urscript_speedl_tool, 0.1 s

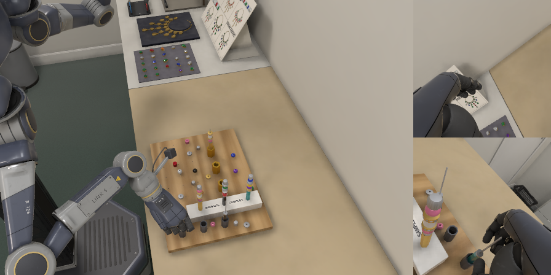R -85 880 471, 13 99 9, 69 -3 -73, 14, tips 17 26 107, 17 68 108, 6 43 74, -9 41 66, -22 39 59. L -156 557 1147, 0 100 0, -97 0 -23, 96, tips 15 12 123, 21 -106 124, 4 -106 125, -13 -107 122, -28 -104 102. Base. Camera 974, -1 74 67, 100 1 0

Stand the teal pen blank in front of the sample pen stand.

speedl(in_tool([-0.007, -0.004, 0.053, 0.00, 0.00, 0.00]), a=5) # right
rq_move(217) # right
set_thumb([0.000, 0.000, 0.000]) # right
set_index([0.000, 0.000, 0.000]) # right
set_middle([0.000, 0.000, 0.000]) # right
set_ring([0.000, 0.000, 0.000]) # right
set_little([0.000, 0.000, 0.000]) # right
speedl(in_tool([0.000, 0.000, 0.000, 0.00, 0.00, 0.00]), a=5) # left
rq_move(0) # left
set_thumb([0.000, 0.000, 0.000]) # left
set_index([0.000, 0.000, 0.000]) # left
set_middle([0.000, 0.000, 0.000]) # left
set_ring([0.000, 0.000, 0.000]) # left
set_little([0.000, 0.000, 0.000]) # left
set_base([0.000, 0.000, 0.00])
